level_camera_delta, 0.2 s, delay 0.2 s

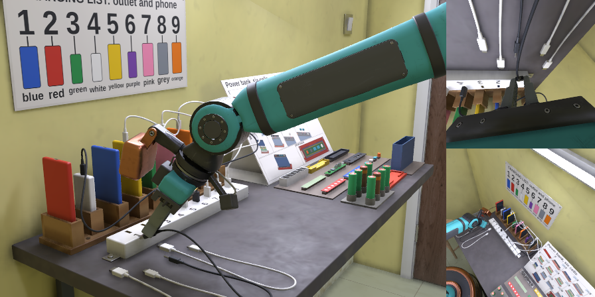R -124 325 773, -54 83 14, -24 1 -97, 15. Base. Camera 384, 0 23 97, 100 1 0

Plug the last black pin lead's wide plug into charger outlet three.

R503491516496467467485 B500500500
